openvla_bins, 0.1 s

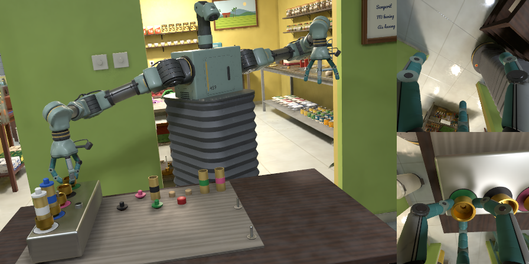R -465 169 1347, 10 97 23, -45 25 -86, 40, tips 0 -27 145, 25 14 146, -25 15 146. L 572 -249 1746, 10 97 23, -36 25 -90, 142, tips 0 82 147, 71 -41 147, -71 -41 147. Base. Camera 561, -10 -97 -23

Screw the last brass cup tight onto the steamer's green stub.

128 128 128 127 119 126 46 128 122 130 136 132 131 120 132 131 128 128 128 128 128 128 255 128 128 128 128 128 128 128 128 128 128 128 128
